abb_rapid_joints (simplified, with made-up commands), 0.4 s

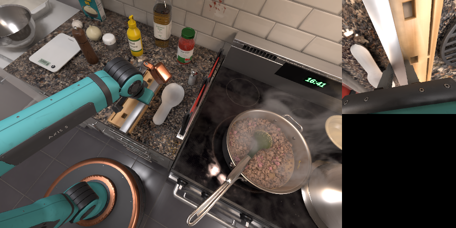R joints 14 -15 115 5 63 -15, 551 -110 958, 29 0 -96, 1 100 0, 28. Camera 297 -329 1512, 40 15 -90, 45 -89 5
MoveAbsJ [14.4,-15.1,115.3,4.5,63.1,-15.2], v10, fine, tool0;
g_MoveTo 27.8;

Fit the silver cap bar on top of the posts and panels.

MoveAbsJ [16.9,-13.7,109.2,5.1,68.1,-17.4], v100, fine, tool0;
g_MoveTo 0.0;
